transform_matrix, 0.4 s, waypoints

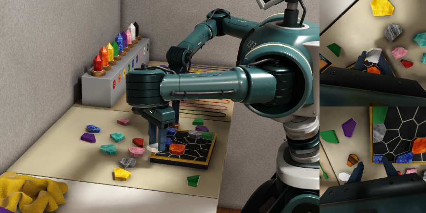R 370 -151 75, 0 0 -100, -27 96 0, 55. L 369 84 74, 0 0 -100, 75 -66 0, 38. Base. Camera 17 1420 715, 24 -91 -35, -96 -26 3
right matrix: -0.963 -0.268 0.003 0.370 -0.268 0.963 0.004 -0.151 -0.004 0.003 -1.000 0.075; gripper: 0.055
left matrix: 0.663 0.749 -0.003 0.369 0.749 -0.663 0.004 0.084 0.001 -0.005 -1.000 0.074; gripper: 0.038
base: 0.000 0.000 0.000

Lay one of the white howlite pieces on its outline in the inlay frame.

right matrix: -0.823 -0.568 0.008 0.482 -0.568 0.823 0.002 -0.175 -0.007 -0.003 -1.000 0.070
left matrix: 0.278 0.961 -0.007 0.370 0.961 -0.278 -0.002 -0.016 -0.004 -0.006 -1.000 0.074; gripper: 0.032
base: -0.001 0.000 0.000
